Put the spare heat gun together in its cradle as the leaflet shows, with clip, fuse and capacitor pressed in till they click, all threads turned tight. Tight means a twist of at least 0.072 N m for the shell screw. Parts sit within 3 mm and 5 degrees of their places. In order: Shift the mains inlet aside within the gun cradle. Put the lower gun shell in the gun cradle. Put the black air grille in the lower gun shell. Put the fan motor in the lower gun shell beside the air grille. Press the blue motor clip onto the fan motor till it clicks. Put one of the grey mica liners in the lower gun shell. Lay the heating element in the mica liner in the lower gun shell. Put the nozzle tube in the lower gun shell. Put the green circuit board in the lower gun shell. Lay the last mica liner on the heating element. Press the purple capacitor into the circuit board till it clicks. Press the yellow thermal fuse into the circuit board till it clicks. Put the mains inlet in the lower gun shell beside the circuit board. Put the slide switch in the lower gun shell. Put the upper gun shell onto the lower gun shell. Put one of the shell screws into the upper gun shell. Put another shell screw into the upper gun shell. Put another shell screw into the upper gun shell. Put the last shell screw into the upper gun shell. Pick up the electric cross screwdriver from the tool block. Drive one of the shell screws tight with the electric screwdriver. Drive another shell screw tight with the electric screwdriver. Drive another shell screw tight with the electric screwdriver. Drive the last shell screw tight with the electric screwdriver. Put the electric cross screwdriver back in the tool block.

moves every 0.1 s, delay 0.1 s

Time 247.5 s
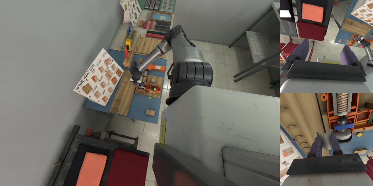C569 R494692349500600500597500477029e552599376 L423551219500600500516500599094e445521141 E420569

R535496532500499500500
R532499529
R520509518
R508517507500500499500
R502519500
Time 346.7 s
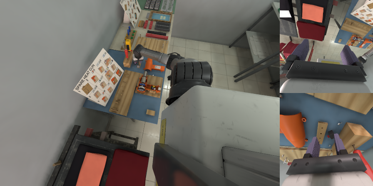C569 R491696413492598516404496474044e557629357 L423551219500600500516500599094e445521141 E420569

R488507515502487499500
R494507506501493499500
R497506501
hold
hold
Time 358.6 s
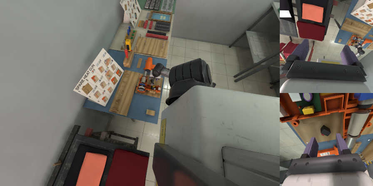C569 R531699365492599512403490521054e600635313 L423551219500600500516500599094e445521141 E420569

R500501501494530499500
R500501501494530499500
R500502501494528499500
R499501501495525499500
R499500501497521498500
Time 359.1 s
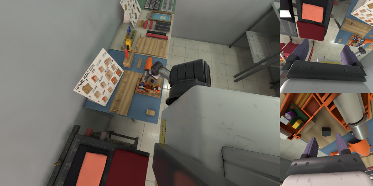C569 R531699365498600503429496570054e590644307 L423551219500600500516500599094e445521141 E420569

R500501501498515498500
R500501501498509499500
R500500501499506500500
hold
R500500499500501500500
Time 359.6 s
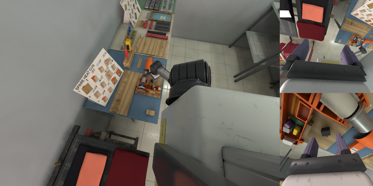C569 R531699366500600500446500584054e585648305 L423551219500600500516500599094e445521141 E420569

hold
hold
hold
R500508499500500500486
R500516499500499500500
R499517499
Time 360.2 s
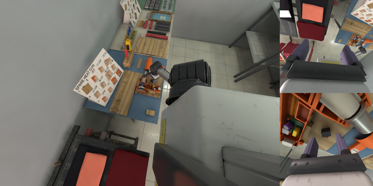C569 R531702365500600500447500585053e584648304 L423551219500600500516500599094e445521141 E420569

R500513500
R500511500
R500510500
R499507500
R500504500
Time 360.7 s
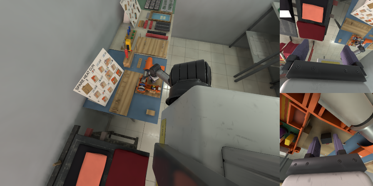C569 R531709365500600500446500584040e582649303 L423551219500600500516500599094e445521141 E420569

hold
R500501500
R500500500500500500460
hold
hold
hold
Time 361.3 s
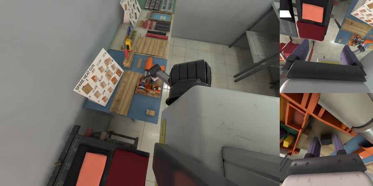C569 R531709365500600500446500584036e582649303 L423551219500600500516500599094e445521141 E420569

hold
hold
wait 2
R500490500e505496504
R499479499500498500500e508494505
R496474494497490499500
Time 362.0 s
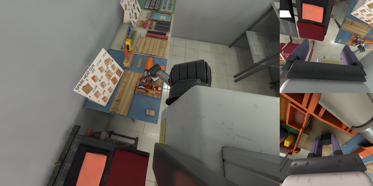C569 R531708365500600500446500584029e583649304 L423551219500600500516500599094e445521141 E420569

R491475487494481499500
R488480482493475499500
R487486480492472500500
R486490479491472500500
R487493480491473501500
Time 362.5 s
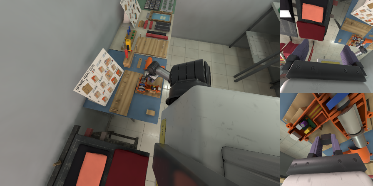C569 R526696358503600491420508559029e588645310 L423551219500600500516500599094e445521141 E420569

R489496483493476501500
R492498487494481501500
R494503492496488501500
R497508495498494501500
R499508498499497500500
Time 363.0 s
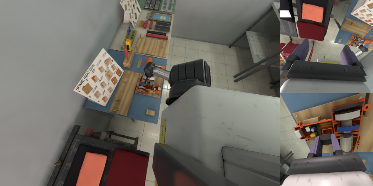C569 R521695350507598481403511523029e588642318 L423551219500600500516500599094e445521141 E420569

R500505500
R499502501
hold
hold
hold
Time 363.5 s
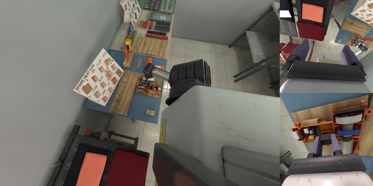C569 R520697349508598480403512520029e587643318 L423551219500600500516500599094e445521141 E420569

hold
R500501499
R500502499501501499500
R500504499
R500505500
R500504501
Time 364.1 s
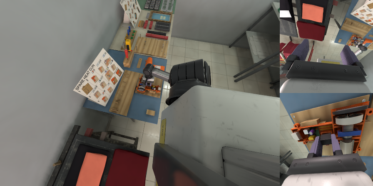C569 R520698349508598481403512521029e587643317 L423551219500600500516500599094e445521141 E420569

R499501502
R499501501505500502500
R500503500510500504500
R500504498511500504500
R500503498509500503500
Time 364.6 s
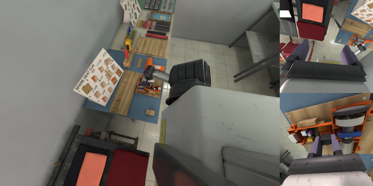C569 R520700349505599490403507522029e588643315 L423551219500600500516500599094e445521141 E420569

R500504498508500503500
R500505499505500503500
R500505499
R500504500501500500500
hold
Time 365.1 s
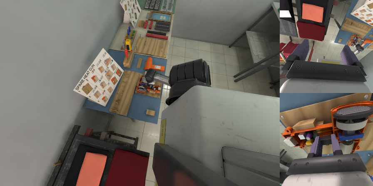C569 R520702348501600500403501522029e591643310 L423551219500600500516500599094e445521141 E420569

hold
R500500500500500500510
R500500499500500500509
hold
R500500500
hold
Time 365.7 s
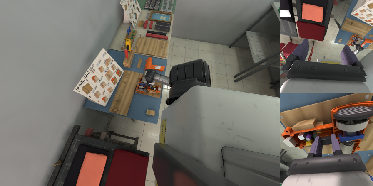C569 R520702348501600501403501522033e591643310 L423551219500600500516500599094e445521141 E420569

hold
R500500500
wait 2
R500490500
R500479501
R501471505500497500500e508491512
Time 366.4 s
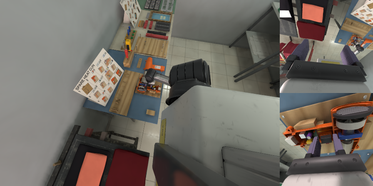C569 R520699348501600501403501522038e591642310 L423551219500600500516500599094e445521141 E420569

R503469510500492500536
R508483524500482500500
R511501537499472500500
R513509544499467500500
R513510545500467500500
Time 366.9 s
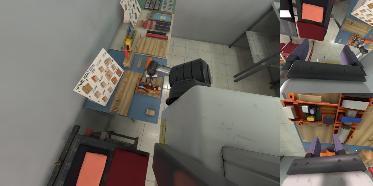C569 R524692360501600500401501490041e596634323 L423551219500600500516500599094e445521141 E420569

R513510544500467500500
R512510543500467500500
R512511544500466501500
R513512544500466501500
R513512543500467500500
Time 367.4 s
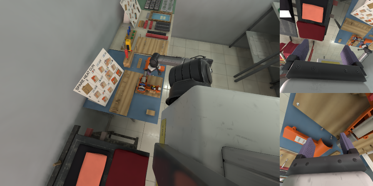C569 R531698385500600500426500433074e595621342 L423551219500600500516500599094e445521141 E420569

R512512543500467500500
R511511539500470500500
R510509533501475500500
R507507524501481500500
R505505515500487500500
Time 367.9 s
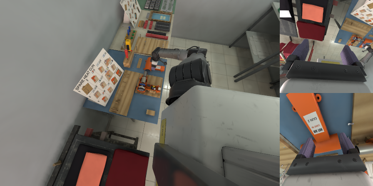C569 R536704406500600500472500404074e586615355 L423551219500600500516500599094e445521141 E420569

R503503509500492500500
R502502505500496500500
hold
hold
hold
R500508500501500500486
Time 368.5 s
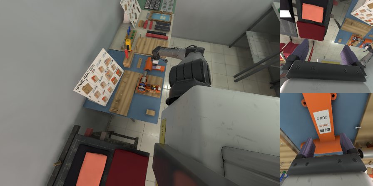C569 R537705409500600499482499402074e583615357 L423551219500600500516500599094e445521141 E420569

R500516500
R500517500
R500513500500499499500
R500510501
R500509500500500500500
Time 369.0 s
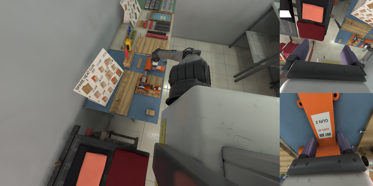C569 R537711409500600500483500402060e579619356 L423551219500600500516500599094e445521141 E420569

R500507500
R500505500
R500503500
R500501500
hold
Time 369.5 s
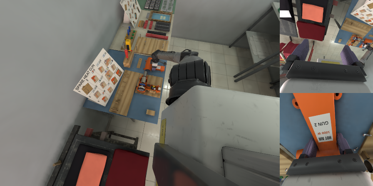C569 R537715409500600500483500402060e577622355 L423551219500600500516500599094e445521141 E420569

R500500500500500500460
R500500500500500500460
R500500500500500500460
R500500500500500500460
R500500500500500500490
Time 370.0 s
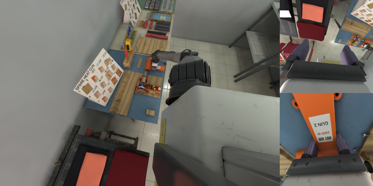C569 R537715409500600500483500402052e577622355 L423551219500600500516500599094e445521141 E420569

R500500500500500500490
R500500500500500500490
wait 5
R500488500
R500475499
R499462497
R497457490
R493464475
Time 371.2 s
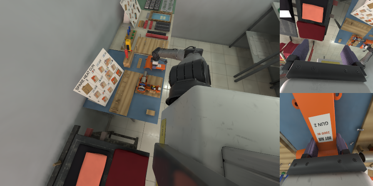C569 R537705409500600501483501402052e583615357 L423551219500600500516500599094e445521141 E420569

R489475462500501500500
R486483453
R486486451499501500500e518509479
R486489451499501500500e515516476
R485493449
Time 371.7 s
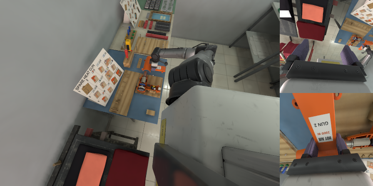C569 R532691389501600501482501402052e595609351 L423551219500600500516500599094e445521141 E420569

R485495450500501500500
R485497450
R486500450499501501500
R486502452
R488503458499501500500
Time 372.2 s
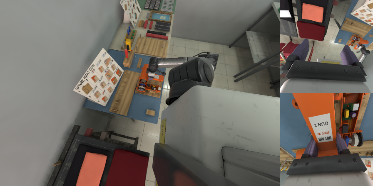C569 R524688361500600501480501402052e599615343 L423551219500600500516500599094e445521141 E420569

R489503466
R493506478
R497509489500500500500
R499508496
R500505499
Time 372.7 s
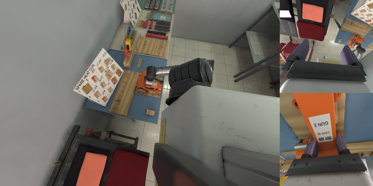C569 R520691346501600500479500402052e598622338 L423551219500600500516500599094e445521141 E420569

R500503500
hold
hold
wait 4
R500501500
R501503500
